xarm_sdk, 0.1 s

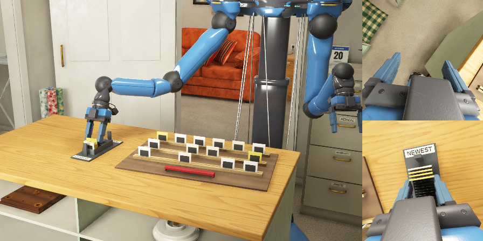R 602 -617 58, 44 -2 -90, -11 -99 -3, 49. L 411 343 147, 44 17 -88, 36 -93 0, 94. Base. Camera 1998 205 629, -91 -29 -30, -31 95 1
right.set_servo_cartesian([601.9, -617.4, 58.3, -177.8, -25.8, -7.5])
right.set_gripper_position(445)
left.set_servo_cartesian([411.0, 343.1, 146.8, 180.0, -28.4, 21.0])
left.set_gripper_position(850)
base.move(0.0, 0.0, 0.0)

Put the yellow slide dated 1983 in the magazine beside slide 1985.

right.set_servo_cartesian([602.7, -615.6, 50.9, -179.8, -25.8, -6.7])
right.set_gripper_position(400)
left.set_servo_cartesian([411.0, 343.3, 146.7, 179.9, -28.4, 21.0])
base.move(0.2, -0.1, 0.0)
